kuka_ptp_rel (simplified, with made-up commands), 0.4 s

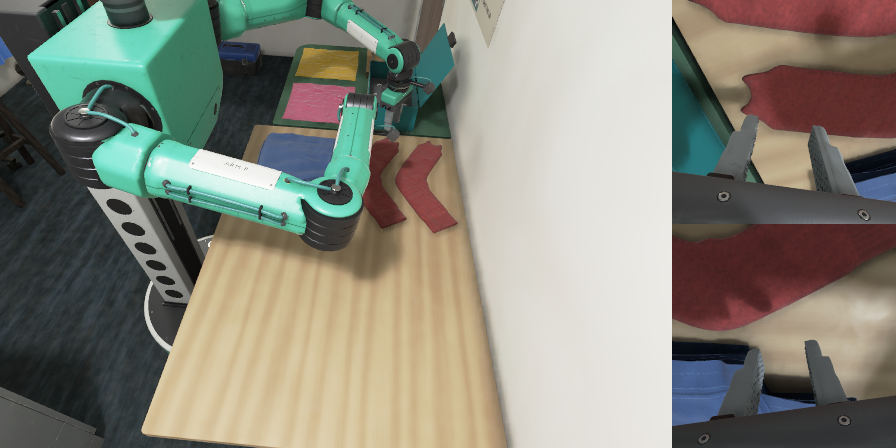R joints 82 10 -95 97 -99 84 -105, 501 68 93, -1 1 -100, 21 -98 -1, 36. L joints 83 52 -91 97 84 -83 15, 607 302 110, 0 0 -100, -51 -86 0, 44. Torso joints 638. Base. Camera 504 -701 804, -4 63 -77, 100 9 3

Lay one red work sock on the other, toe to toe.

R: PTP_REL {A1 0.21, A2 2.11, A3 -0.21, A4 -3.58, A5 0.50, A6 -0.98, A7 -11.14}
R: GRIP(41.9)
L: PTP_REL {A1 -1.63, A2 -0.36, A3 -0.29, A4 -0.88, A5 -0.88, A6 1.37, A7 0.68}
